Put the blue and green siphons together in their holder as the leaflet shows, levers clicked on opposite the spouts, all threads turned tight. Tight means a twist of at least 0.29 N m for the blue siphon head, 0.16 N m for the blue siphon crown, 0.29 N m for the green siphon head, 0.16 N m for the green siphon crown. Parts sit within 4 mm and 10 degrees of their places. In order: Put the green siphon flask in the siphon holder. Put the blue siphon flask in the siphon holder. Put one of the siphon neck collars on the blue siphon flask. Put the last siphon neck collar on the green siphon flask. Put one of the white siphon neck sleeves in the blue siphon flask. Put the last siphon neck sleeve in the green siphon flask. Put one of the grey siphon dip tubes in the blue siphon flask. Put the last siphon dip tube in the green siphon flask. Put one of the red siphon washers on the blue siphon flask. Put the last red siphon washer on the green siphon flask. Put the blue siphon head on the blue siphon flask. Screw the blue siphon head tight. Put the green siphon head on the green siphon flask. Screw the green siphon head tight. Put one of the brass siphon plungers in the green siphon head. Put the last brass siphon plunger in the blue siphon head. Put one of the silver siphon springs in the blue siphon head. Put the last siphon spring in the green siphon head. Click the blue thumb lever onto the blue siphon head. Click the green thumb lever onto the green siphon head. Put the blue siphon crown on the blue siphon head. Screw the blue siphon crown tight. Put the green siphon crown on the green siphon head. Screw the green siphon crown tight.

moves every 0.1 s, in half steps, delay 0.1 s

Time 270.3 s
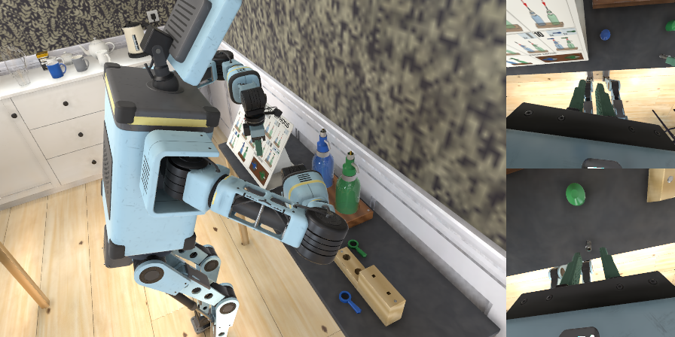C537 R508721456500600500540500408034e516647382 L481683516500600500513500401020e451624587

R498526504
R499518502
R500510500
R500504500
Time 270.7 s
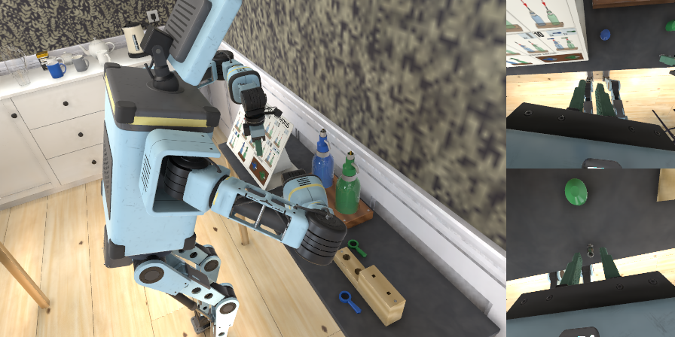C537 R508726457500600500540500408034e516650383 L481683517500600500513500401020e451624587

hold
R500500500500500500466
hold
hold
